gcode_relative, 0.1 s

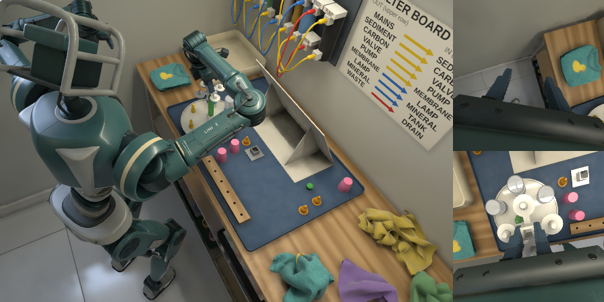R 485 -82 1079, 23 -12 -96, -44 -90 1, 20. L 398 391 1091, 35 24 -91, 57 -82 0, 59. Base. Camera -227 -614 1877, 51 31 -80, 58 -81 6

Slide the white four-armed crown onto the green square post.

T1 G91 G1 X5.6 Y3.6 Z-1.0 A0.0 B0.0 C0.0 S9.8
T2 G91 G1 X0.0 Y0.0 Z0.0 A0.0 B0.0 C0.0 S59.2
